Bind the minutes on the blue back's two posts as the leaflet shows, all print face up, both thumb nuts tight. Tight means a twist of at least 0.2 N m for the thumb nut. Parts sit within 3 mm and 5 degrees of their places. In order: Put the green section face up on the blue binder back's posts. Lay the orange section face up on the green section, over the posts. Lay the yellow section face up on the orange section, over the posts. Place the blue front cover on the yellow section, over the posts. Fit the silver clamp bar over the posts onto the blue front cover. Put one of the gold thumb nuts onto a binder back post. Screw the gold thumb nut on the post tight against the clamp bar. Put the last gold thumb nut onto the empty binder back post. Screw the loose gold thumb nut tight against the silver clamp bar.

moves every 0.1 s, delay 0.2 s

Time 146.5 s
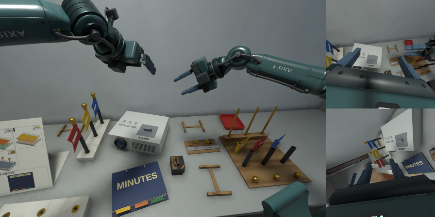C534 R514559373420554526551584480042e613537304 L476536366525564573595497470110e408504273 E478534

R518529464491505513500 L490506484496496492500
R517531472490507512500 L490506483496497492500
R513527483491509512500 L489506483496497492500
R508519494493511512500 L489506483495496491500
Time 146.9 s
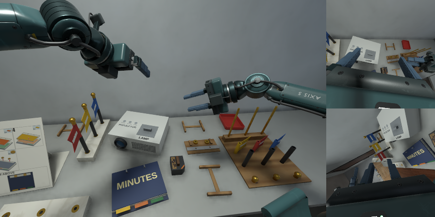C534 R521570357412541526532589467038e622544287 L472539360529565570596484476110e400506269 E478534

R506515501494513510500 L489506484495496491500
R506514503494515509500 L489506484496497492500
R507515503494516508500 L489505483496497492500
R507515503494516506500 L490505483496496492500
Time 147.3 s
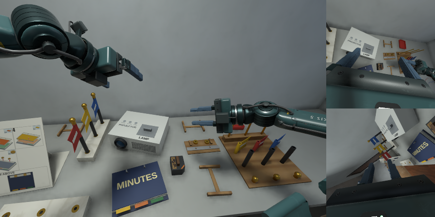C534 R525578354412530536513589455038e624545281 L468541353533565568594471482110e394508264 E478534

R507516504494516502500 L490505484496496492500
R508518504494515498500 L490505485496497492500
R507516503495512495500 L491504487496498493500
R505513502496509493500 L493504489497498495500
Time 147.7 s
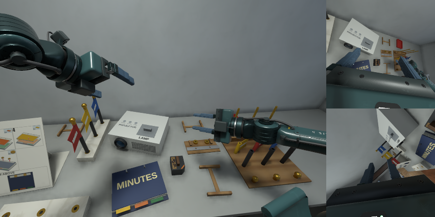C534 R528585356422529556492584446038e625546278 L462543345538565566590457490110e385512257 E478534

R504511502497507493500 L495504491497498496500e493501490
R505512502497508492500 L493504490497497495500
R507515502497510489500 L491504486497497493500
R508518502496512487500 L490505484496497492500
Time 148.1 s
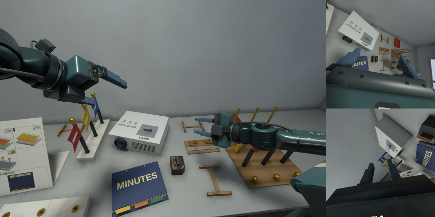C534 R531591357433538564492582443038e624542280 L460545340541565564587450494110e382513253 E478534

R508518502495512487500 L489505484495497492500
R509518502494511486500 L490505484495497492500
R509517501494510485500 L490505483496496491500
R508517500492508485500 L489505483496496491500
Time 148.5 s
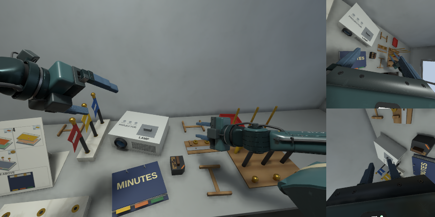C534 R534598358452552570497579439038e623542286 L455547334546563563581441501110e377516246 E478534

R508516499491506485500 L489506484496497492500
R508516500490504485500 L490506484496497492500
R508516499488502486500 L490505483495496492500
R507515499487500487500 L489505484495496492500
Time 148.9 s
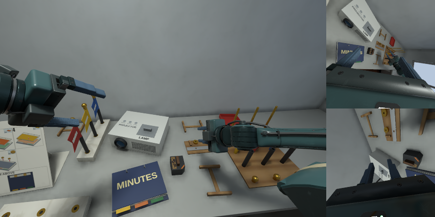C534 R538606357477571567508570429038e618546296 L450550326551560561571430510110e371523235 E478534

R506515498486499488500 L490505484496497491500
R506515498485497489500 L490505484496497491500
R506515499485496491500 L489505483496497492500
R507517503484497492500 L490505484496497492500
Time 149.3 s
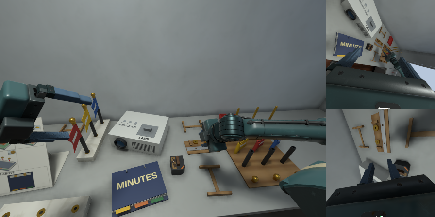C534 R541613357492586550521551417038e614548302 L446552318555557561560422519110e368528225 E478534

R510523509483498493500 L490505485496497492500
R512527516483501495500 L491505486496497493500
R513530524483504497500 L491504487496497494500
R512526528486507499500 L492503488497497494500
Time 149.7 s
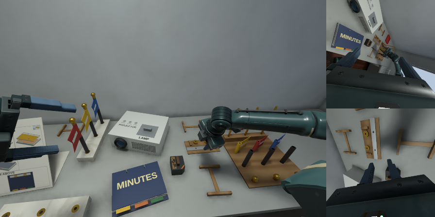C534 R545622359501596527529526408038e608551310 L441554312559554560549417526110e367533215 E478534

R511520530489509502500 L493503489497498494500
R509515529492509503500 L494503491497498495500
R507512525494508503500 L496502493498499497500
R505509519495507502500 L497502495499499498500
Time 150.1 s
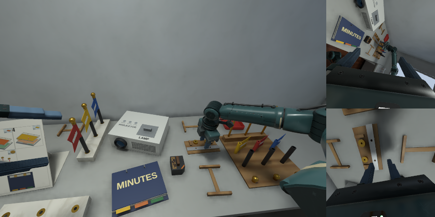C534 R550632371502600507519506402038e599555317 L437555306562551560540414532110e367536208 E478534

R504506512497504501500 L498501496499499498500
R502503507499502500500 L498501498
R501501503500501500500
L500500500
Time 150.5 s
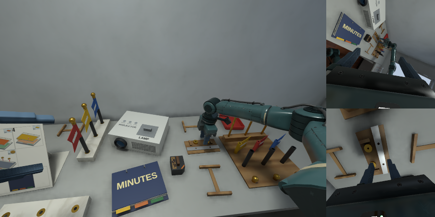C534 R552636378500600500511500401038e594557321 L436556304562550560536413534110e367537205 E478534

hold
R500500500
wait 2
R502514498
R503527496
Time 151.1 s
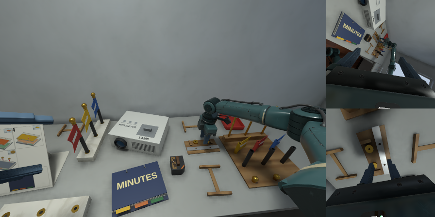C534 R552636379500600500510500400038e594557321 L436556304562550560536413534110e367537205 E478534

R503529495500499500500
R502523497
R502518498
R501514500
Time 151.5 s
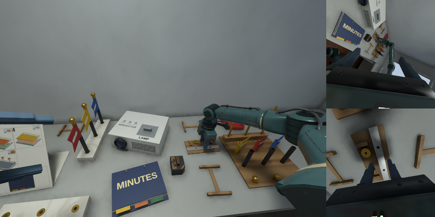C534 R553646377500600500511500401038e592562320 L436556304562550560536413534110e367537205 E478534

R500507500
hold
hold
R500503500500500500462
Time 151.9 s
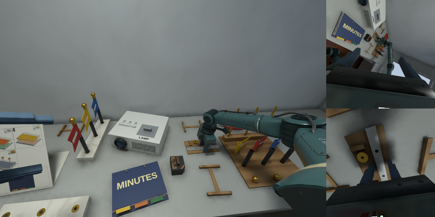C534 R553650377500600500511500401038e592563321 L436556304562550560536413534110e367537205 E478534

hold
hold
hold
hold
hold
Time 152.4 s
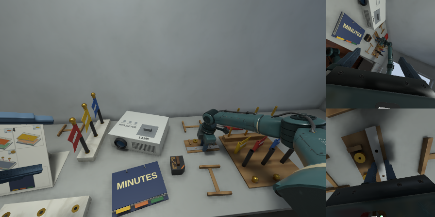C534 R553650377500600500511500401021e591563321 L436556304562550560536413534110e367537205 E478534

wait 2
R500493500
R500484500e505489500
R500477500
R498475498
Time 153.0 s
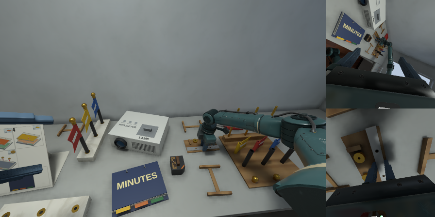C534 R553649377500600500511500401021e592563320 L436556304562550560536413534110e367537205 E478534

R489474494501498501500
R479473490502495502500
R471471484503494503500
R464470481504493503500
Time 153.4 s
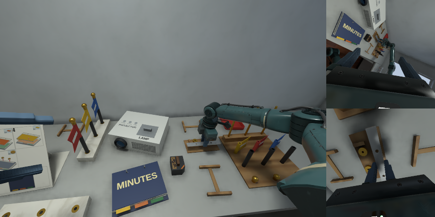C534 R551639376499600501512501401021e595558319 L436556304562550560536413534110e367537205 E478534

R459478477502493503500
R456487476500493502500
R454494474499494501500e483501512
R452498473499494501500e479501514
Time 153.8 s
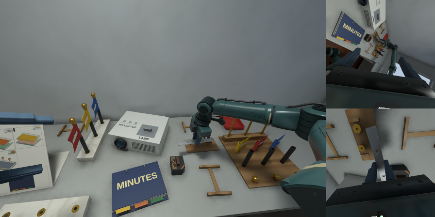C534 R534627367494600505523506403021e595555320 L436556304562550560536413534110e367538205 E478534

R453500473499494501500
R454500474499495501500
R453500472499495500500
R454500474499496500500
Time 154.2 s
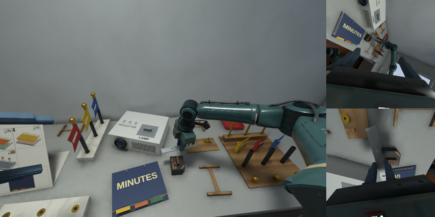C534 R516625356493600504531506405021e588556325 L436556304562550560536413534110e367537205 E478534

R453500473499497501500
R454501473500497501500
R454502474500498500500e459505509
R455504474499499499500e455504507
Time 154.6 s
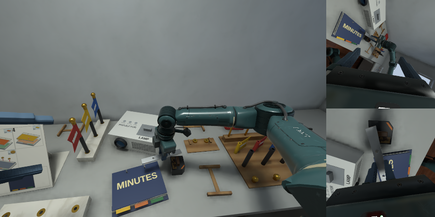C534 R493625343492600502537505407021e569561331 L436556304562550560536413534110e367537205 E478534

R459508477499501498500
R465514479499502497500
R472516483499504497500
R476516486499505497500
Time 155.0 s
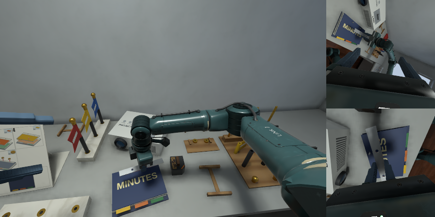C534 R474628332495600502537503407021e550564333 L436556304562550560536413534110e367538205 E478534

R483513490499504498500
R488509492499503499500
R493505496499502499500
R497502498
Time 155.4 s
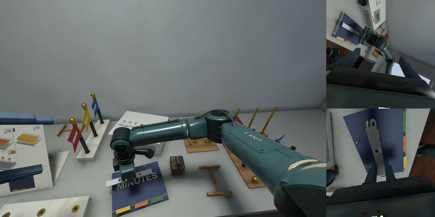C534 R465635326499600500532501405021e539568331 L436556304562550560536413534110e367537205 E478534

hold
hold
hold
hold
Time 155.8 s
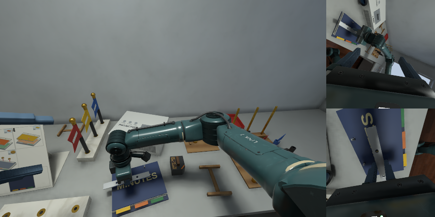C534 R463636325500600500530500405021e538568330 L436556304562550560536413534110e367538205 E478534

hold
R504500514
R508501528501500500500
R509501533
R508502530
R506503524
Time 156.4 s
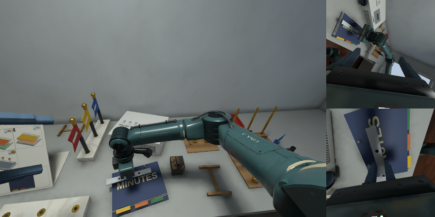C534 R465636331500600500531500405021e539568331 L436556304562550560536413534110e367538205 E478534

R504506517
R502508509
R501509502
R500508500
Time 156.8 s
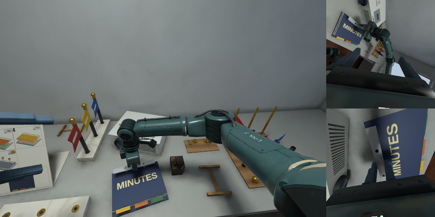C534 R468638342500600500531500405021e541568331 L436556304562550560536413534110e367538205 E478534

R500506500
R501504499
R502504499
R503504499
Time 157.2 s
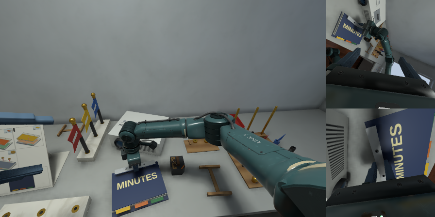C534 R468641343500600500531500405021e541569331 L436556304562550560536413534110e367538205 E478534

R503502499
R502502500
R500502500500500499500
R499502500
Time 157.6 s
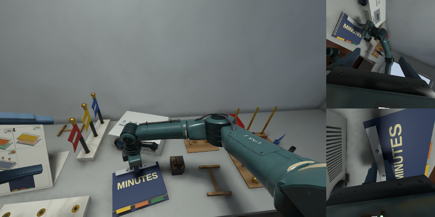C534 R469642342500600500530501405021e542570330 L436556304562550560536413534110e367538205 E478534

R498503500
R499505500e498499500
R500507500
hold
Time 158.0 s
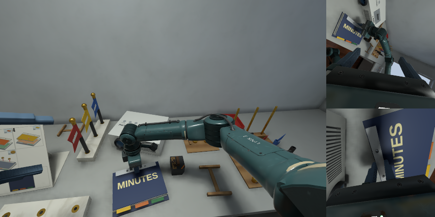C534 R469643342501600500530500405021e541570330 L436556304562550560536413534110e367538205 E478534

R500503500
hold
hold
R500500500500500500510
R500498500500500500507
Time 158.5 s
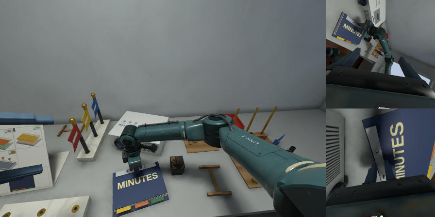C534 R468645343501600501530500405021e540570330 L436556304562550560536413534110e367538205 E478534

hold
hold
hold
hold
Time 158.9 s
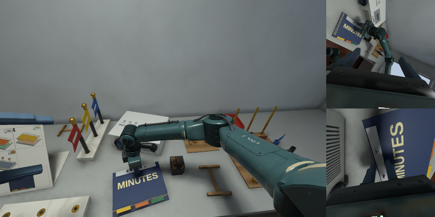C534 R469644342501600501530500405028e540570330 L436556304562550560536413534110e367538205 E478534

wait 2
R500483500500500500514
R503468499
R514470493500499500500
R528482486
R539485482500499500500
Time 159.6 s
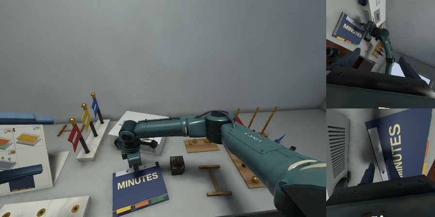C534 R470636342500600501531501405042e545566332 L436556304562550560536413534110e367538205 E478534

R545485480500498500500e548490500
R547486484e548488497
R549488491499499500500e549487493
R550491504499498500500
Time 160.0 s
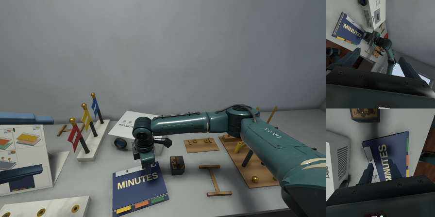C534 R485629335500600501533501405042e559563333 L436556304562550560536413534110e367538205 E478534

R550496516500498499500
R547499524500498499500
R546500528499498500500
R545500530500498500500
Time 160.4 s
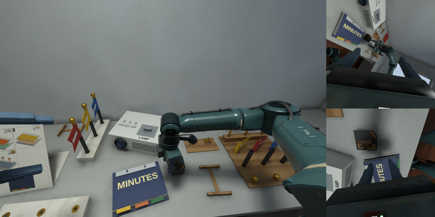C534 R509625337500600501535501406042e585557326 L436556304562550560536413534110e367537205 E478534

R545501532500498500500
R540503535500498500500
R535506538500498499500
R528511544500498499500e498498502
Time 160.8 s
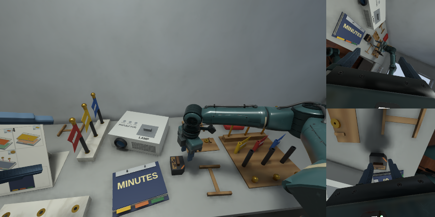C534 R528625351500600500538500407042e596554320 L436556304562550560536413534110e367537205 E478534

R521515546
R515515544501499500500
R512515539501499500500
R510513534501499500500
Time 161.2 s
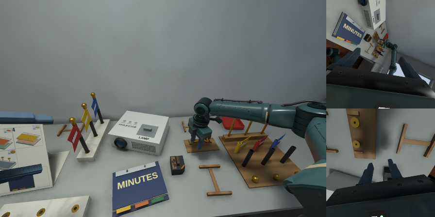C534 R539630368500600499540499408042e594554321 L436556304562550560536413534110e367537205 E478534

R508510529
R505507521500499500500
R503505513500498500500
R502503506501493500500
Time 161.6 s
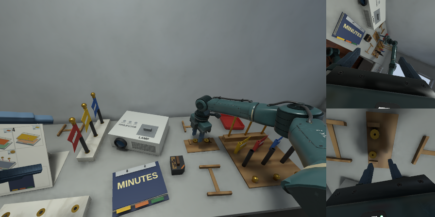C534 R544635384500600500541500409042e585558326 L436556304562550560536413534110e367537205 E478534

R501501502501489499500
R500500501500492499500
R499500500500497500500
hold
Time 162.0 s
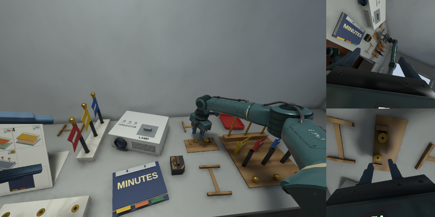C534 R545637387500600500551500414042e583559326 L436556304562550560536413534110e367537205 E478534

hold
hold
R500512503
R499523506
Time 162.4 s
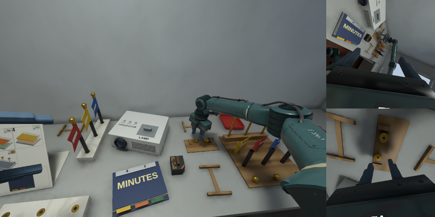C534 R545637387500600500552500415042e584559326 L436556304562550560536413534110e367537205 E478534

R499525505
R499521503
R500515502
R500511501
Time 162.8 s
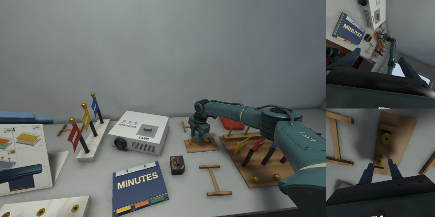C534 R545645388500600500552500415042e578564327 L436556304562550560536413535110e367537205 E478534

R500506500
hold
hold
R500500500500500500460
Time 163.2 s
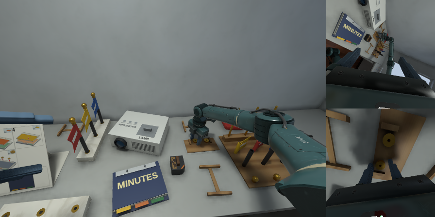C534 R544649389500600500552500415042e577565327 L436556304562550560536413534110e367537205 E478534

R500500500500500500460
R500500500500500500462
hold
hold
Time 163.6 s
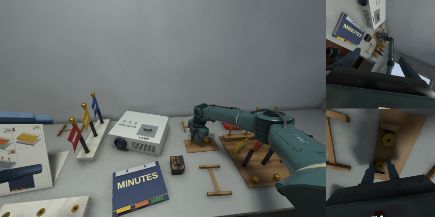C534 R544649389500600500552500415026e577565327 L436556304562550560536413534110e367537205 E478534

hold
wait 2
R500492500 L503506501501501496460
R500484500e505488502 L507514502503501493460
R499477500e507486501 L510520503504500491460
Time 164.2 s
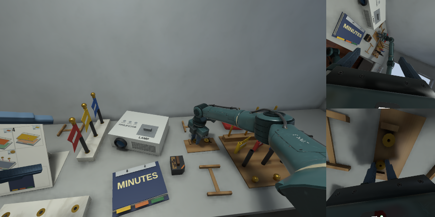C534 R544648389500600500552500415026e578565327 L437557304564548560535412534106e367538205 E478534

R499473500500499500500 L512524503505500489460
R495472497500495500500 L514528504506498489460
R490472494500490500500 L514530504506496490460
R488472492500487500500 L512528504505494492460
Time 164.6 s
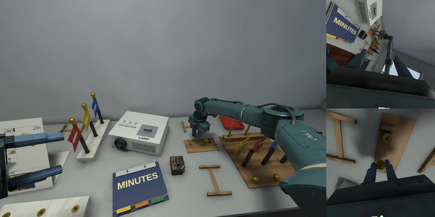C534 R543638388500600500555500416026e581560327 L442568306570533564521406527070e367542206 E478534

R488472491500486500500 L509525504504493493460
R487471491500485500500 L509524504503493496500
R483468489499483500500 L510530504503492500500
R480469487499482500500 L511532505503493504500e501513521
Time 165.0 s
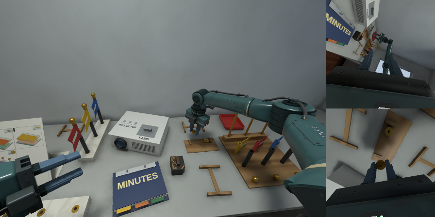C534 R538625384500600501571500430026e584555327 L447579308566522572508403522034e367550209 E478534

R476474485500482500500e498487503 L510531504502495509500e501507524
R473480482500482500500 L508528504502496512500e500500526
R469486480500482500500 L507525503502497513500
R465492478500482500500 L507523502501498513500
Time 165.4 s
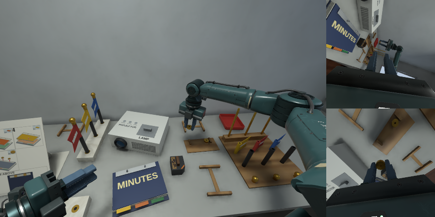C534 R528613378500600500588500452026e584549328 L451592310557526578518403519021e367553219 E478534

R462496476500482500500 L507521502501499513500
R461499475500482500500 L506520502501499514500
R461501475500481500500 L505519502501500514500
R461500475500481500500e477498508 L505517502500500513500
